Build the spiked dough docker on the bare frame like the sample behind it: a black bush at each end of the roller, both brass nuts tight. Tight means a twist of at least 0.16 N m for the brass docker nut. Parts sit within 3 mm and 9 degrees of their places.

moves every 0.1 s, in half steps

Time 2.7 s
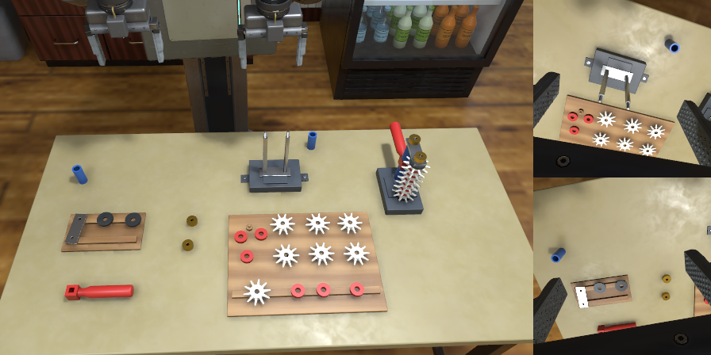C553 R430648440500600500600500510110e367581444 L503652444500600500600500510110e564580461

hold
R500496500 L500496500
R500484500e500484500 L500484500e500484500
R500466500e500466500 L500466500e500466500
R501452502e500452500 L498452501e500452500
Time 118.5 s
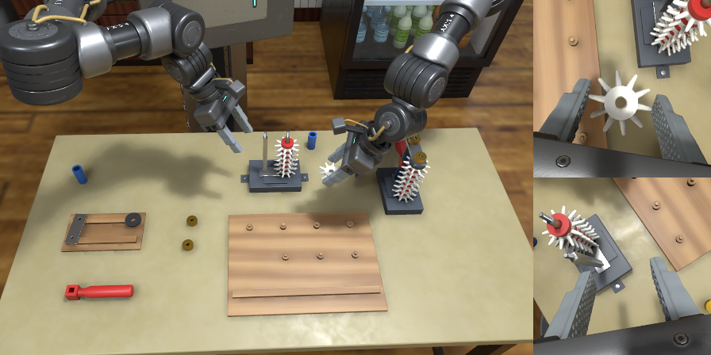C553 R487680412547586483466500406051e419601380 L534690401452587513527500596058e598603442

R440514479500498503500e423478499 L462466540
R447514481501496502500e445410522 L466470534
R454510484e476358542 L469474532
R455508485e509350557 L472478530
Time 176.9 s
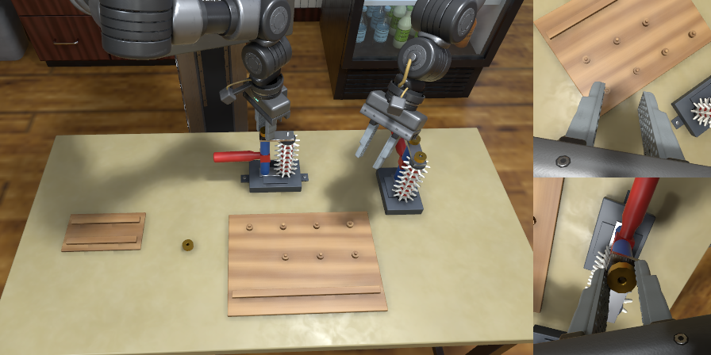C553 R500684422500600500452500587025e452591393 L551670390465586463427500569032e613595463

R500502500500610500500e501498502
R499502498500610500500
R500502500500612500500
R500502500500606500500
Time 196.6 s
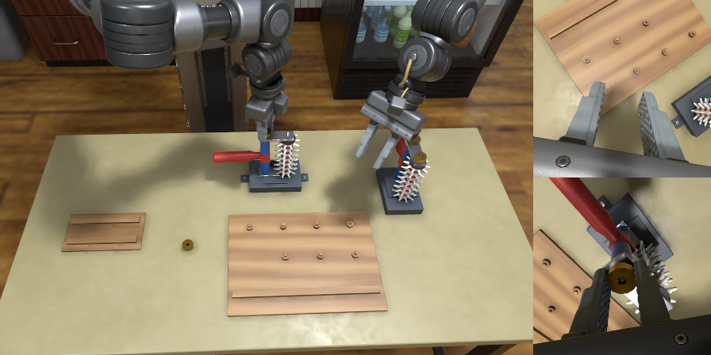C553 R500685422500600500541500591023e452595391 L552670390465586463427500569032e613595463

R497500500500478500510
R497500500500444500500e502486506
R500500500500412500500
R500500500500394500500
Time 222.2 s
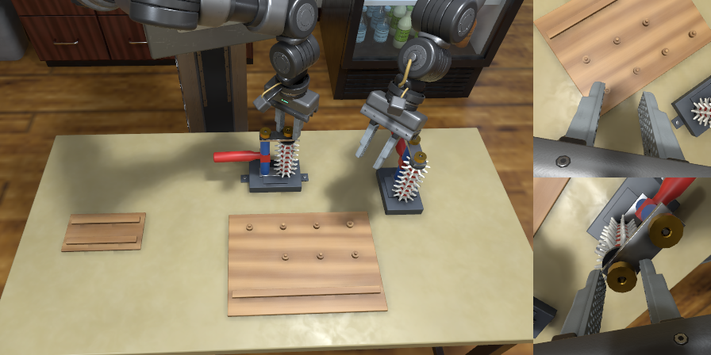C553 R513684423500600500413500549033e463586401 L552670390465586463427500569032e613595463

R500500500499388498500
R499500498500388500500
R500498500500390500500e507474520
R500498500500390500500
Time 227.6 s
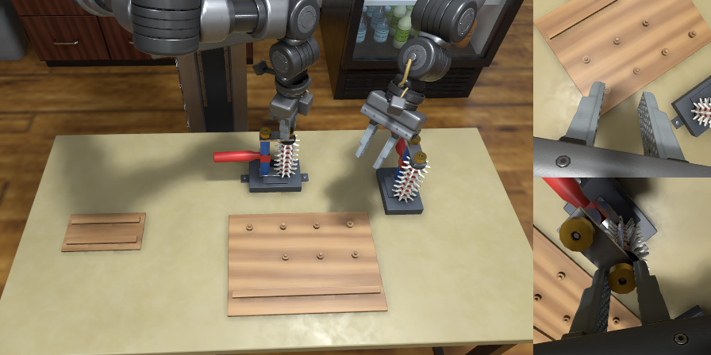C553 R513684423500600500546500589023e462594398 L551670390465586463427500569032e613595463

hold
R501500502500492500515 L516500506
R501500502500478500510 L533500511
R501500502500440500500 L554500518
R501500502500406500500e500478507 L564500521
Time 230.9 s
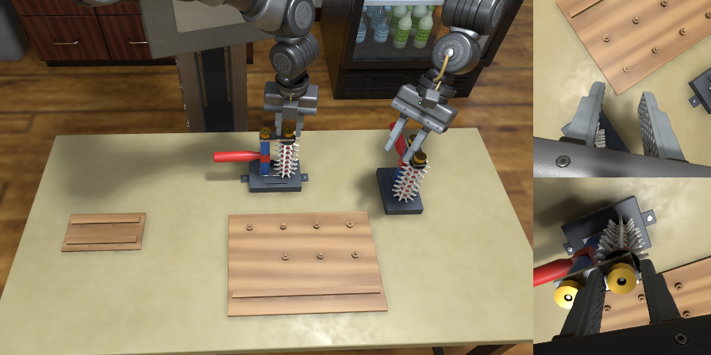C553 R514684423500600500599500487033e465577408 L567670395465586463427500569032e619597475

R498500501500588500500
R500500500500610500500
R499500498500610500500
R499500498500610500500
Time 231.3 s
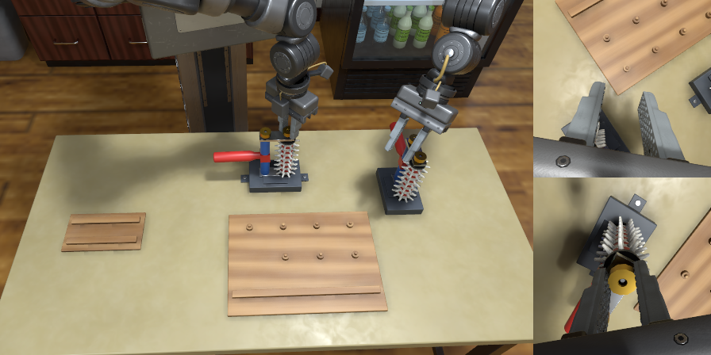C553 R514684423500600500564500423023e464581405 L567670395465586463427500569032e619597475

R497500500500612500500
R497500500500612500500
R496500501500612500500e495520486
R496500501500612500500
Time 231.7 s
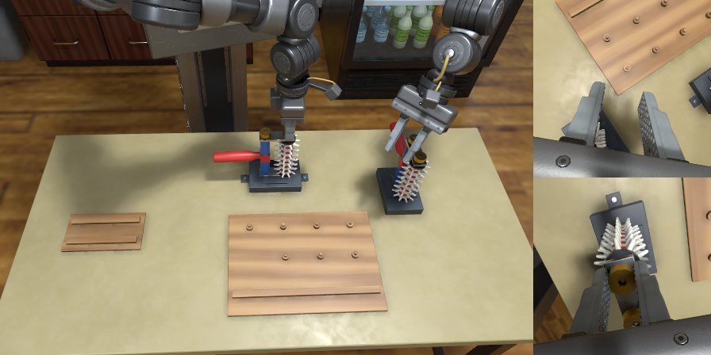C553 R514684423500600500490500400023e463586402 L567670395465586463427500569032e619597475

R497500502500610500500
R497500502500610500500
R497500502502610499500
R496500505502612499500e497522490
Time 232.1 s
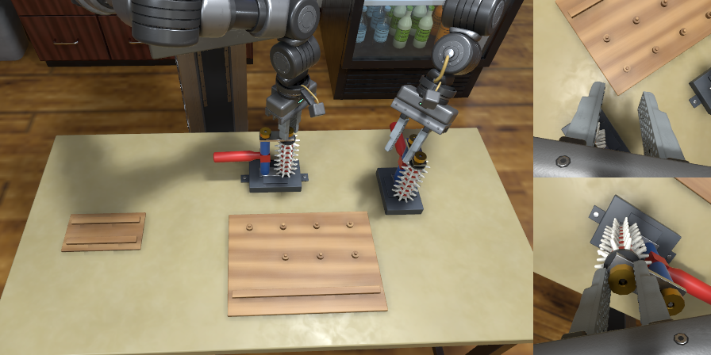C553 R514684422500600500424500435023e462591399 L567670395465586463427500569032e619597475

R496500505500610500500
R498500504502610499500e502508499
R499500506502610499500e500500500
R499500506500612500500
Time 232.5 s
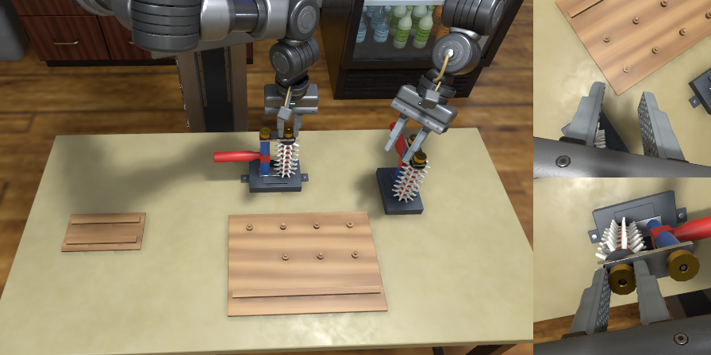C553 R513684422500600499400500508023e462593398 L567670395465586463427500569032e619597475

R499502506502612499500e500502500
R501502504502612499500e498494501
R502502506502610499500
R502502506502610499500e501498502
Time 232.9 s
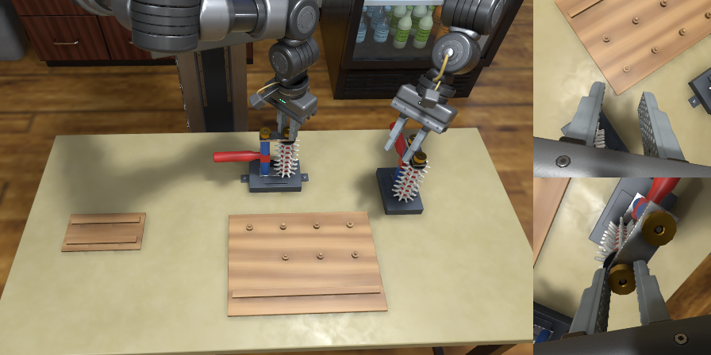C553 R513684423500600500435500576023e462593398 L567670395465586463427500569032e619597475

R503502505502610499500
R503502505500610500500e502508499
R503502505502612499500e500500500
R504502502500612497500
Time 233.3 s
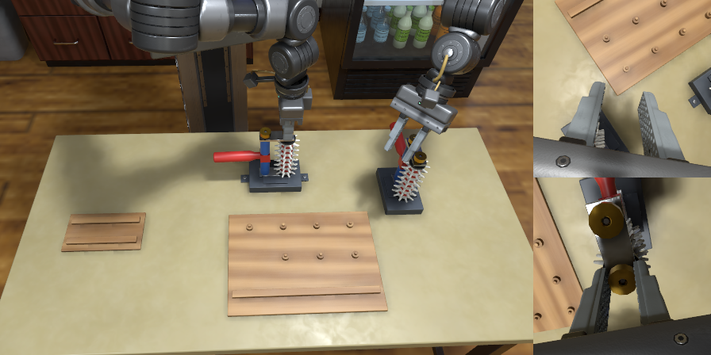C553 R513685423500600500507500600023e462593398 L567670395465586463427500569032e619598475

R504502502499604498500e500506497
R504502502500568500500
hold
R503502500499504498500
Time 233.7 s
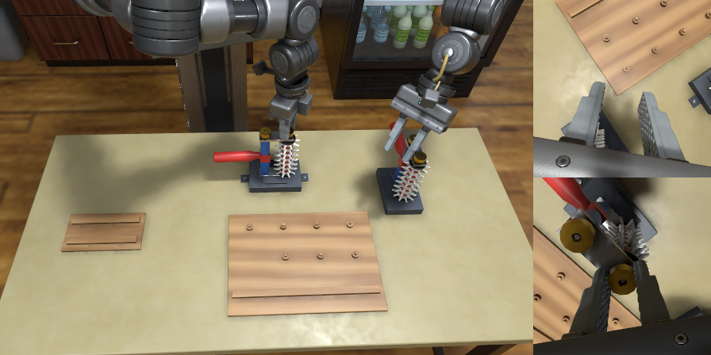C553 R513685423500600500545500589023e462594398 L567670395465586463427500569032e619597475

hold
hold
R504500499500492500514
R504500499500478500510
R504500499499444498500
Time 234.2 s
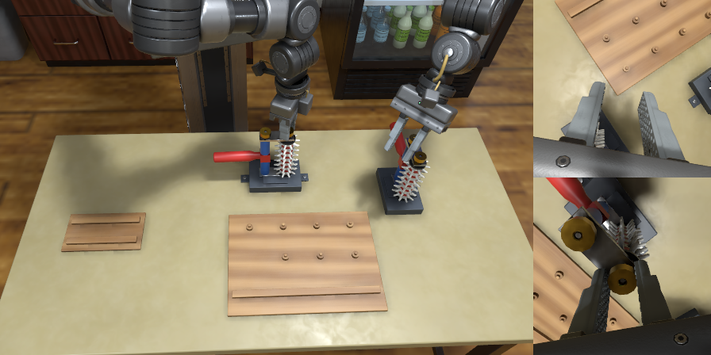C553 R513685423500600500540500592032e462594398 L567670395465586463427500569032e619597475

R501500502499410498500
R500500500500392500500e500474510
R498500501500390500500
R500500500500390500500
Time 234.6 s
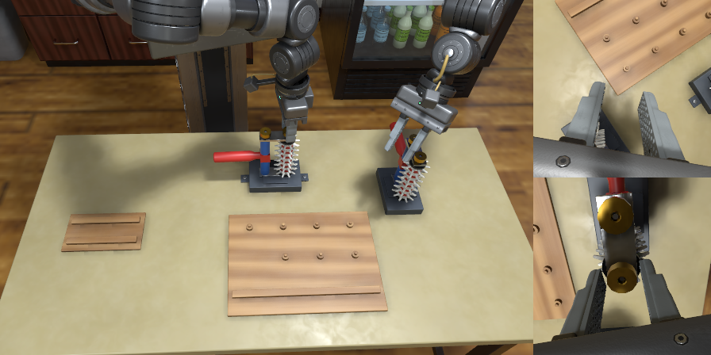C553 R513685423500600500473500596033e462590400 L567670395465586463427500569032e619598475

R500500500500390500500
R500500500500388500500e503472515
R498500501500390500500
R498498501500390500500
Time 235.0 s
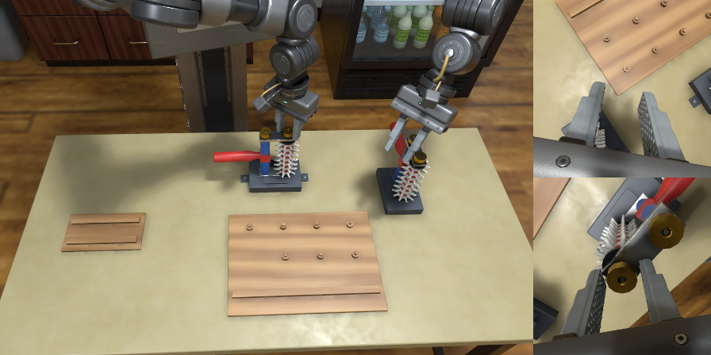C553 R513685423500600500414500550033e463585402 L567670395465586463427500569032e619597475

R500498500500388500500
R499500498500390500500e504476517
R500500500500390500500
R500500500500390500500
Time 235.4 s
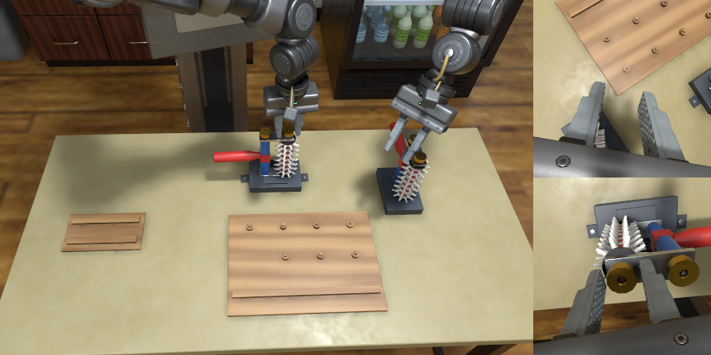C553 R513685423500600500403500475033e464581405 L567670395465586463427500569032e619597475

R501500502500390500500
R500498500500388500500
R500498500500390500500e498490504
R499500498500390500500
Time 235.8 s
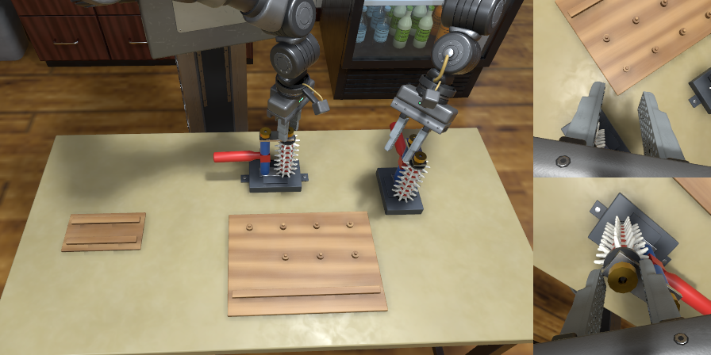C553 R514684423500600500448499415033e465578408 L567670395465586463427500569032e619597475

R498502501502390499500e498502497
R498500501500390500500
R498500501500390500500e498502497
R500498500500390500500e497502495
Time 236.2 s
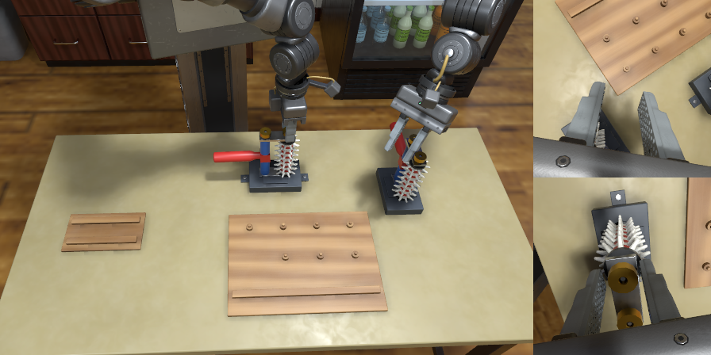C553 R513685423500600500522500403033e465577409 L567670395465586463427500569032e619597475

R500500500500388500500
R500500500500390500500e499502498
R500500500500388500500
R500500500500390500500e498506494
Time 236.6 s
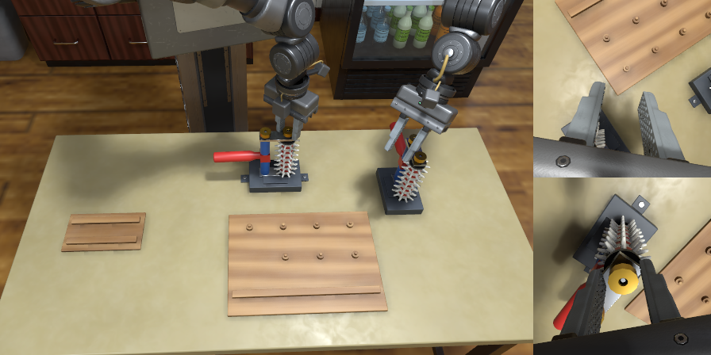C553 R513685423500600500584500447033e465578408 L567670395465586463427500569032e619598475

R500498500500398500500
R498500501500434500500
R500500500500472500500
R500500500500494500500
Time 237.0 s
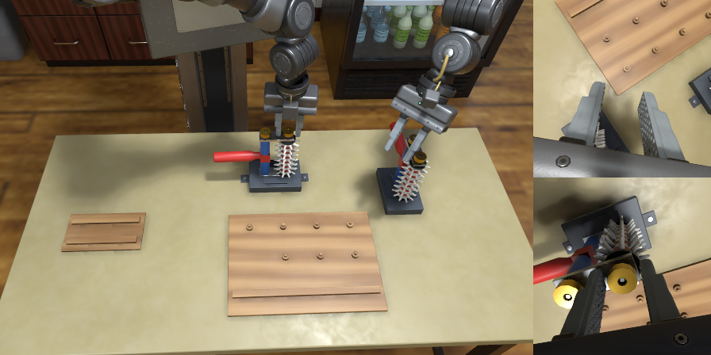C553 R513685423500600500600500493033e465577409 L567670395465586463427500569032e619597475

hold
hold
R498500501500544500467
R498500501500588500500
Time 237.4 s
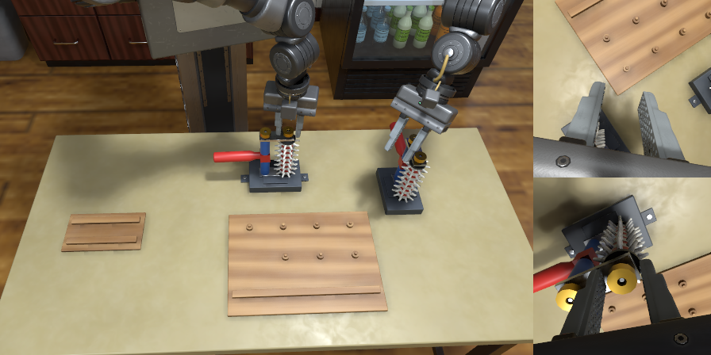C553 R513685423500600500597500475026e465577408 L567670395465586463427500569032e619597475

R500500500500610500500
R499500498500612500500
R499500498500612500500
R497500500500612500500
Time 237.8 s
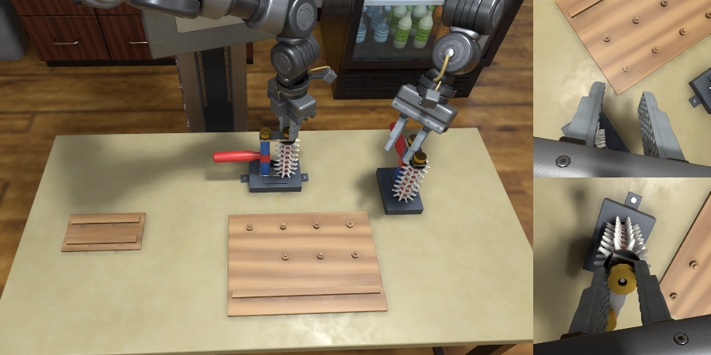C553 R514685423500600500550500414024e464583404 L567670395465586463427500569032e619597475

R497500500500612500500
R498500501500612500500
R498500501500614500500
R497500502500612500500e496520488
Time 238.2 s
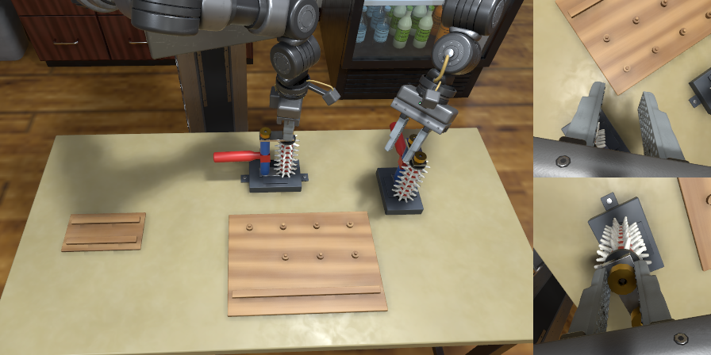C553 R514685423500600500474500403024e463588401 L567670395465586463427500569032e619597475

R497500502500612500500
R497500502500612500500
R498500504500612500500
R498500504500610500500
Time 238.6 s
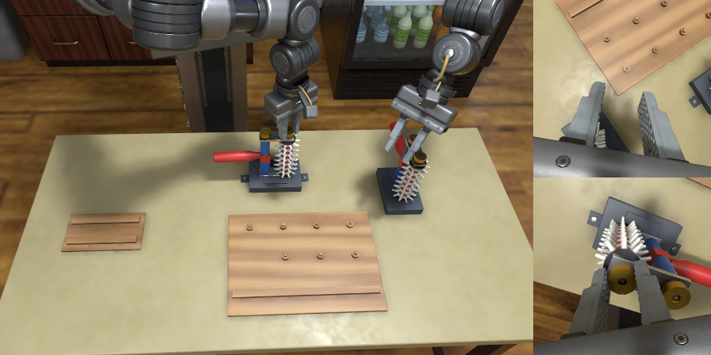C553 R514685423500600499414500450024e462592398 L567670395465586463427500569032e619597475

R498500504502612499500e499504498
R498500504502612499500e500494503
R500500503500612500500
R500500503500612500500e501498502
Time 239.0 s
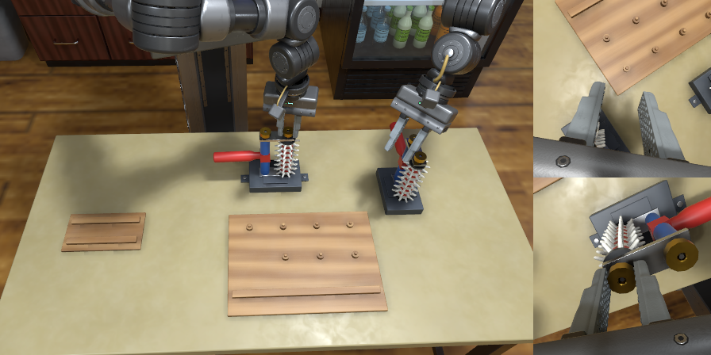C553 R513685423500600499403500525023e462594398 L567670395465586463427500569032e619598475

R500500503502612499500e501498502
R500500503502612499500
R500500503502612499500e500500500
R501502502502612499500
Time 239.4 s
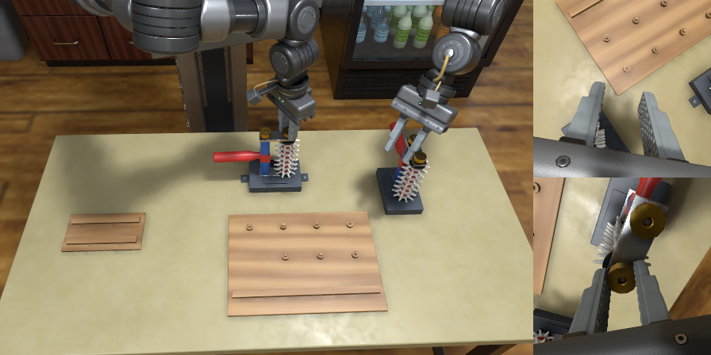C553 R513685423500600500449500586023e462594398 L567670395465586463427500569032e619597475

R501502502500612500500e499500498
R501502502502612499500e501498502
R501502502502612499500
R501502502500606500500e499512496
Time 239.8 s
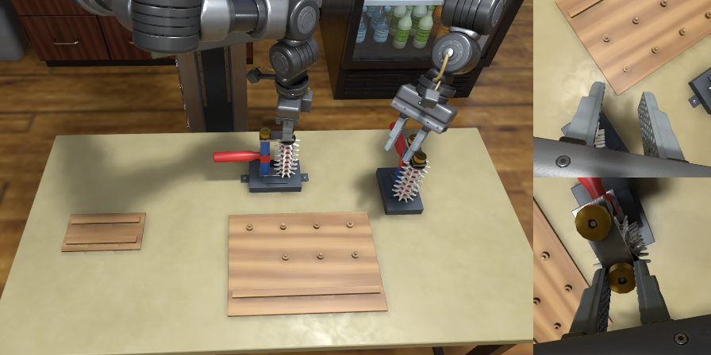C553 R513685423500600500525500597023e462593398 L567670395465586463427500569032e619597475

R501502502500570500500
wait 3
R500500500500500500500
hold
hold
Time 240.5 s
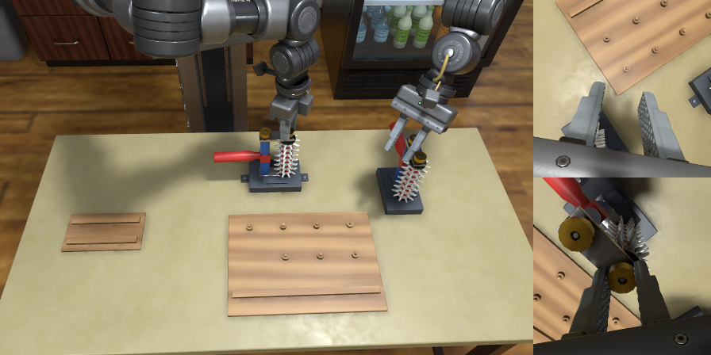C553 R513685423500600500545500589023e462595398 L567670395465586463427500569032e619598475

hold
R501500502500492500515
R501500502500478500510
R501500502500444500500
